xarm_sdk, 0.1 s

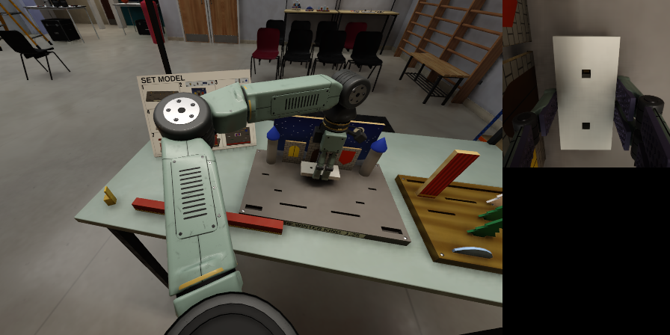R 614 -334 50, 0 0 -100, -91 41 0, 53. Base. Camera 236 -19 468, 71 -17 -69, -23 -97 0
arm.set_servo_cartesian([614.0, -334.0, 49.6, 179.8, 0.2, -114.5])
arm.set_gripper_position(375)
base.move(0.0, 0.0, 0.0)

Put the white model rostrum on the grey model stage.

arm.set_servo_cartesian([614.0, -334.0, 45.6, 179.9, 0.2, -114.5])
arm.set_gripper_position(310)
base.move(0.0, -0.1, 0.0)
